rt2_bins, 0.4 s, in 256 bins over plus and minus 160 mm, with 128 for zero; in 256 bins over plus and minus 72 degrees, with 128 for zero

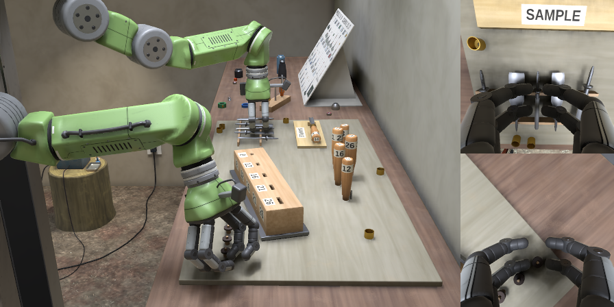R 412 -239 26, 31 -26 -91, -64 -77 0, 23, tips 18 -20 131, 18 20 130, -18 20 130, -18 -19 130. L 449 444 26, 3 0 -100, 0 -100 0, 13, tips 18 14 131, 18 -14 131, -18 -14 131, -18 14 131. Base. Camera 472 -993 535, -7 92 -38, 100 6 -3

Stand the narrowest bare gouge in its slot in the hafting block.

0 127 127 125 128 128 128 236 128 132 128 128 123 128 128 123 128 128 132 128 128 128 125 128 128 128 255 128 123 128 128 133 128 128 133 128 128 123 128 128 128 128
